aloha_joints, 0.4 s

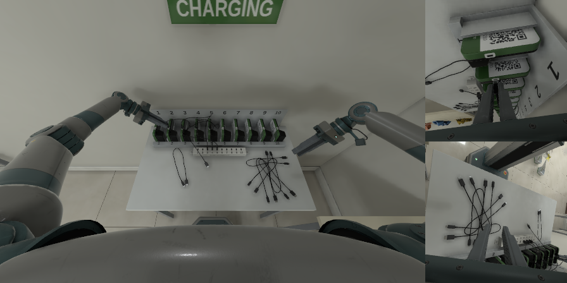R joints 34 73 -47 100 109 -78 14, 457 -399 221, -15 55 -82, 0 83 56, 28. L joints 57 40 -68 51 117 -73 -95, 694 285 140, -1 -71 -71, 100 -1 0, 11. Torso joints 910. Base. Head 0 56. Camera 127 -1 803, 56 0 -83, 0 -100 0
[0.995, 0.692, -1.184, 0.895, 2.046, -1.270, -1.654, 0.08, 0.599, 1.269, -0.823, 1.753, 1.902, -1.367, 0.245, 0.22, 0.910, 0.000, 0.000, 0.000, -0.002, 0.977]

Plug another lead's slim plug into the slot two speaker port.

[0.986, 0.697, -1.183, 0.913, 2.033, -1.245, -1.660, 0.01, 0.599, 1.269, -0.823, 1.752, 1.902, -1.367, 0.245, 0.22, 0.910, 0.000, 0.000, 0.000, -0.001, 0.976]
